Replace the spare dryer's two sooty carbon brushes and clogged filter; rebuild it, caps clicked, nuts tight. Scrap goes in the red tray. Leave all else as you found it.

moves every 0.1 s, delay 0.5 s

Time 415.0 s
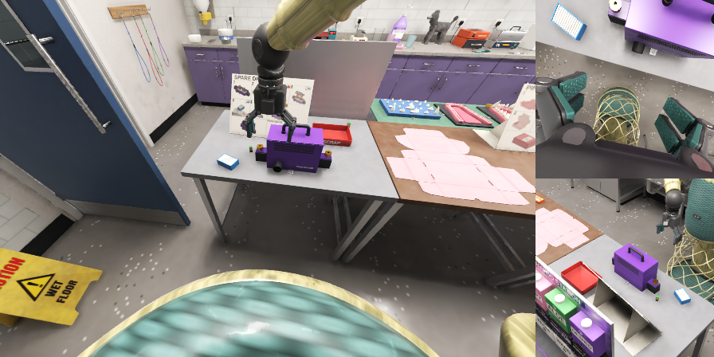C546 R500577373500600501598500482112e568463292

hold
B503500505
B510500519
R499501501 B518501537
R498502503 B525501552
R497501502 B529502559
B530502561
B528501555
B522501542
B514500527
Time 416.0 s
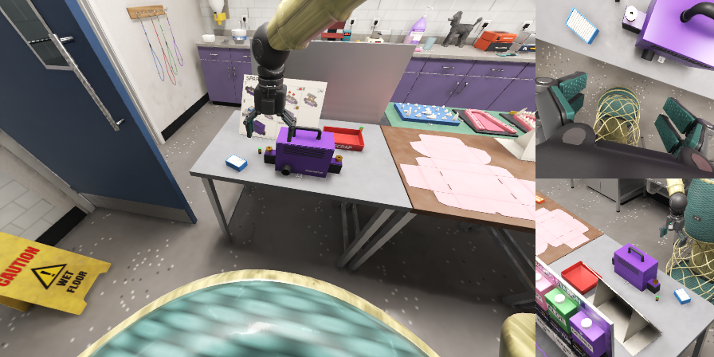C546 R500577374499600501598501482112e569463289

R501499497
R502499498
R502499499
hold
hold
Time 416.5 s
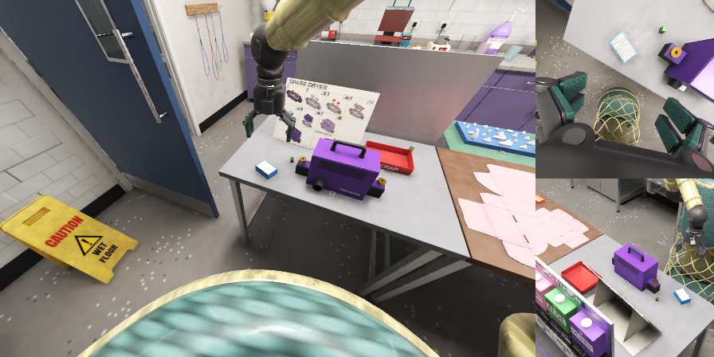C546 R500578373500600500598500482112e568463290

hold
hold
hold
R507503504500510500460
R516506509500521500460
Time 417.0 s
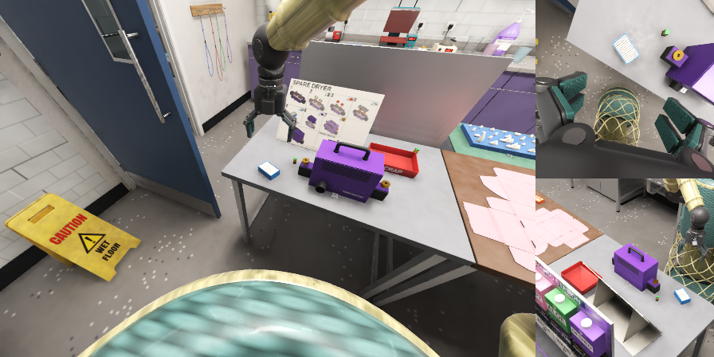C546 R500578374500600501598500482112e568463291

R526509514500532500460
R532512517500540500460e486497498
R536514519500545500470e483499500
R538515520500547500500e479500502
R539515520500548499500e477502504
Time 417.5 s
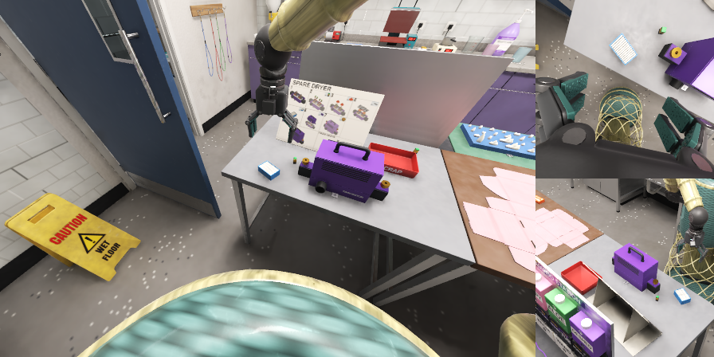C546 R502578375500600501596500472104e567462291

R538514520500548499500e477504507
R535513519500545499500e478506509
R531512517500540499500
R524509513500530499500
R516505509500520499500
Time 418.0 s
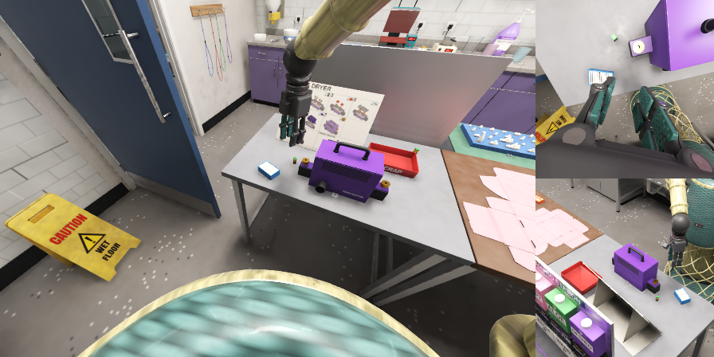C546 R521585385499600500548501412040e559462291

R508503504501511499500
hold
R500500499500500500500
hold
R500500500
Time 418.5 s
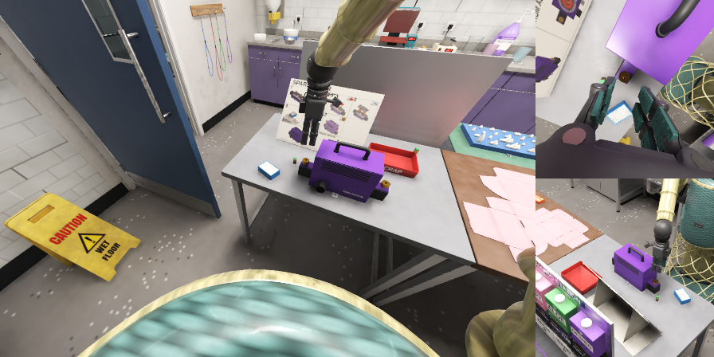C546 R537591394500600499479499402040e549464296

R499501500
R499510499
R500523499
R500536499e500511517
R500543498e501514521
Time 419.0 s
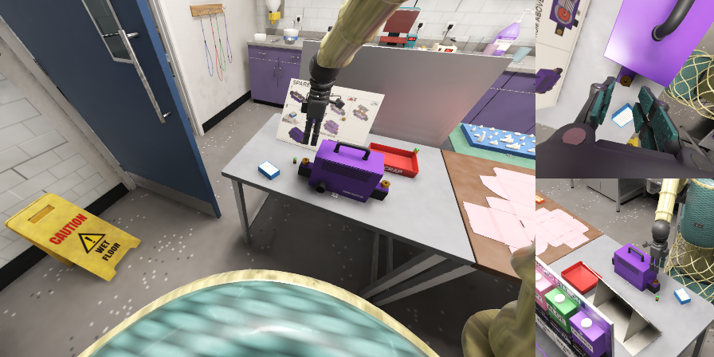C546 R539592394500600500473500404040e547465296

R499541498e500515520
R500533499
R500523499
R500516499
R499508500
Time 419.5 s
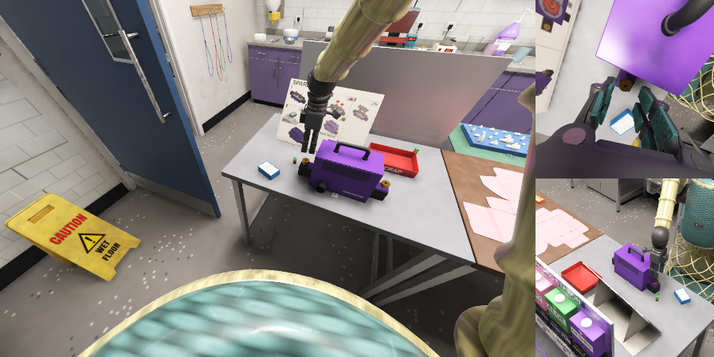C546 R538604394500600500473500404040e547468301

hold
hold
hold
R500500500500500500476
hold
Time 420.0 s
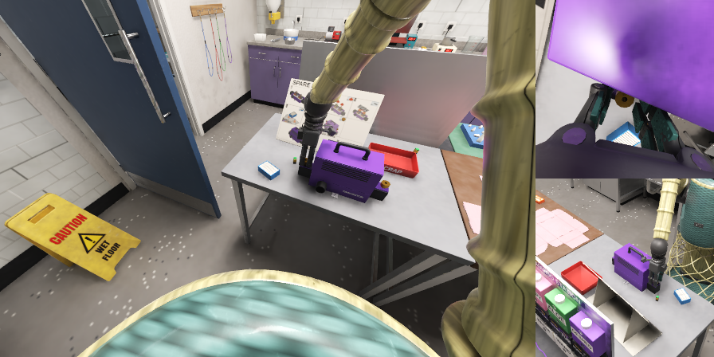C546 R539618393500600500473500404040e547475309

hold
hold
R501499500500489500500
R501499500501471500500
R501499500501458500500e536501502
R501499500500453501500
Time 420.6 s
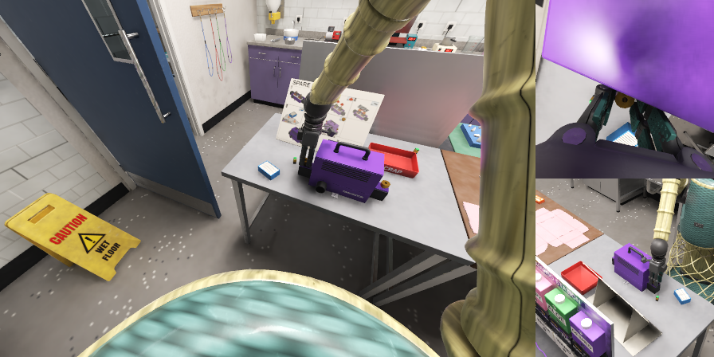C546 R538618393500600500473500404026e547475309

R501498500500452501500
R500498500500453501500
R500498500500453501500e542510504
R500498500500453501500
R501498500500464501500
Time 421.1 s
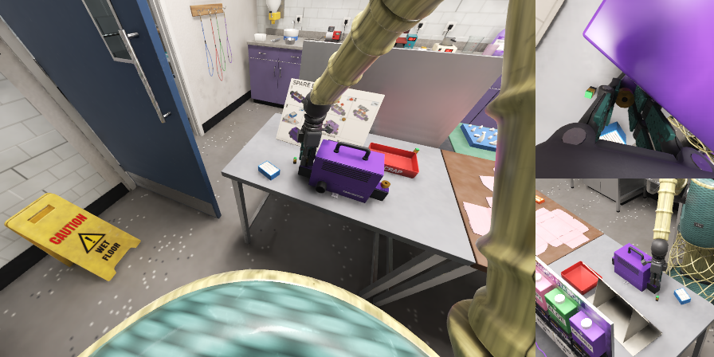C546 R538618393501600500509500400025e555475310

R501498500500482501500
hold
hold
R500500500500500500500
hold
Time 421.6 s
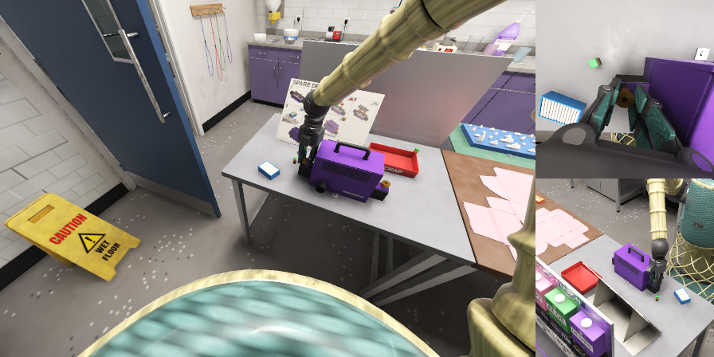C546 R538618393500600500583500444025e575479312

hold
hold
R500500500500500500500
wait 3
R500500500500501500510
R500500500500500500509
R500500500500500500500
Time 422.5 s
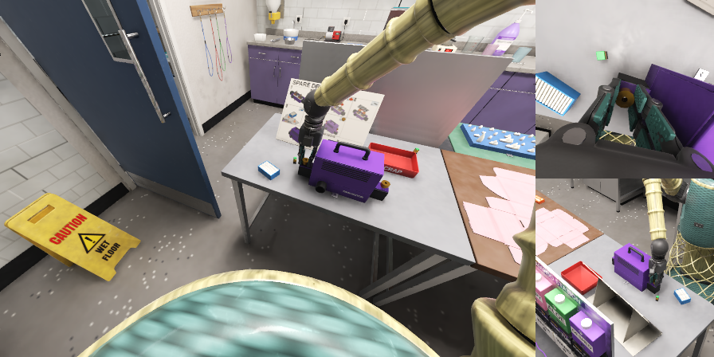C546 R538618393500600500591500459025e579481313

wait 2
R500499508499501498500
R501498520497502493500
R505499518496501493500
R510499505
R505499484
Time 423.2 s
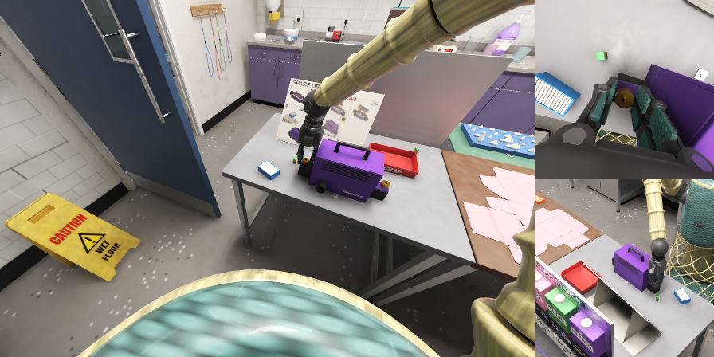C546 R538618393500600500591500459034e579481313

R492498463501500500500e496482482
R483499464e490484485
R483499484e488494496
R495500513e495507509
R509501537e506518518
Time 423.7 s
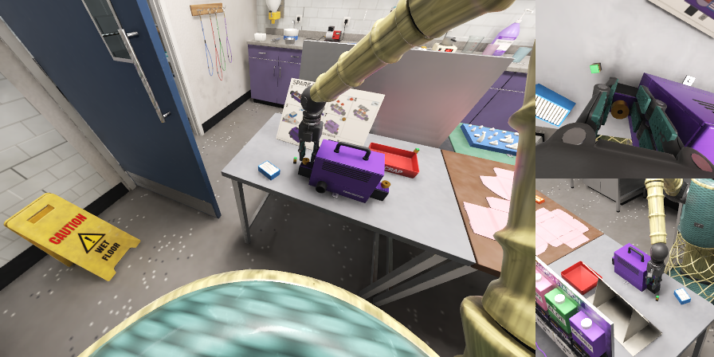C546 R541618398507600496590492458035e574483316

R516501534e512517515
R517501514e513506504
R506500486e506493492
R490498464e495482482
R483498464e488484485
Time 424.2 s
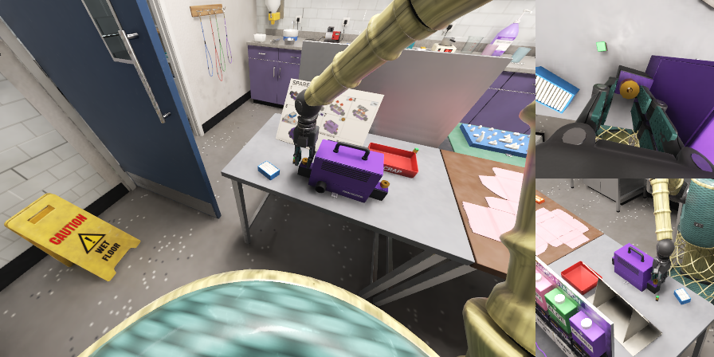C546 R536617393508600496590491458035e570479313

R483498484e488494496
R494500513e496507508
R509501537e505518518
R517501535e511517515
R517501514e513506504
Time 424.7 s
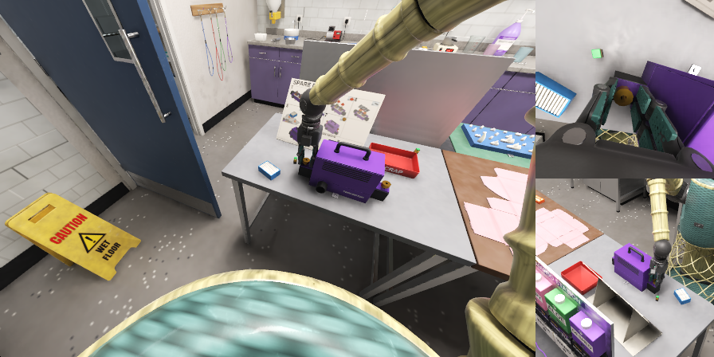C546 R538618390507600497590492458035e573480313

R506500486e507493491
R491497464e496482482
R483498465e489484485
R483498484e488494496
R495500512e496506508
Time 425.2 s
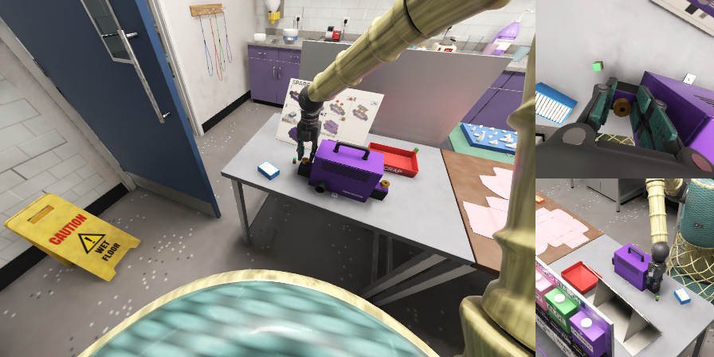C546 R540617399508600495590491458034e572482316

R509500536e505517517
R516500534e511517515
R517500515e513507504
R506500486e506493492
R491498463e495482482
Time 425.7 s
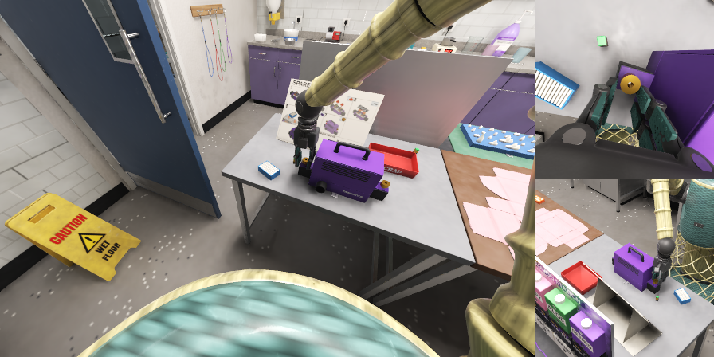C546 R535617389508600497590492458035e570478312

R483499464e488484485
R483499485e488494496
R495500513e496507509
R510500537e506518518
R516500534e511517515
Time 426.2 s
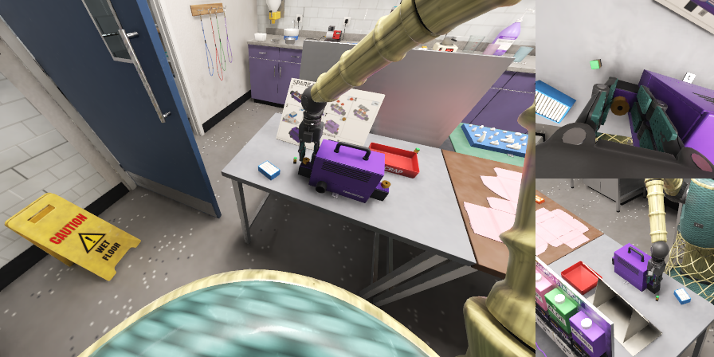C546 R540617395507600497590492458035e574482314

R517501514e512506504
R506500486e506493492
R491498464e495482482
R489499470501515499500e481483485
R497499498503538499500e469491496
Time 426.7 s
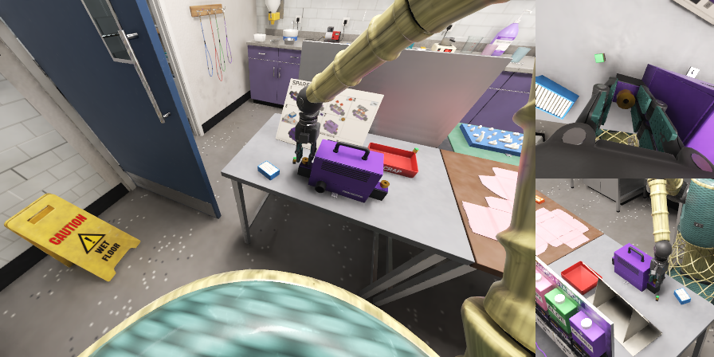C546 R538617397508600496590491458035e571481315

R505499513503554498500
R505499510503559498500
R500499502504559497500e451495495
R498499499504558497500
R499500500504558500500
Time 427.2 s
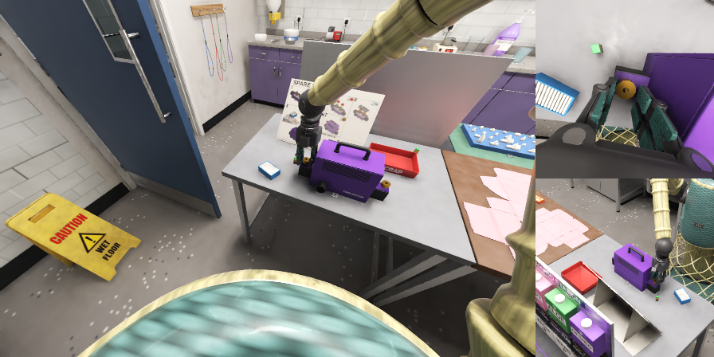C546 R537617390506600497582493444035e571478312

R500500501505558504500
R501499500504543504500
R501499499502520502500e496499497
hold
hold
